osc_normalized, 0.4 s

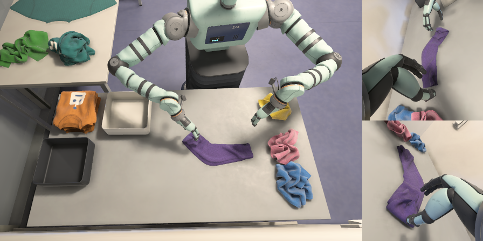R 506 -218 832, 11 8 -99, 79 60 14, 61, tips 12 3 104, 18 76 105, 3 76 105. L 517 76 922, -4 7 -100, -50 86 9, 39, tips 12 -14 104, 18 -65 105, 3 -65 105. Base. Camera 888 -284 1797, -42 3 -91, 13 99 -3

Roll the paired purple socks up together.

[-0.007, -0.047, -0.117, 0.084, -0.101, 0.015, -0.30, 0.006, 0.033, 0.000, 0.000, -0.023, 0.000, 0.000, -0.020, 0.000, 0.000, 0.000, 0.000, 0.000, 0.000, 0.000, 0.04, 0.000, 0.000, 0.000, 0.000, 0.000, 0.000, 0.000, 0.000, 0.000, 0.000, 0.000, 0.000]
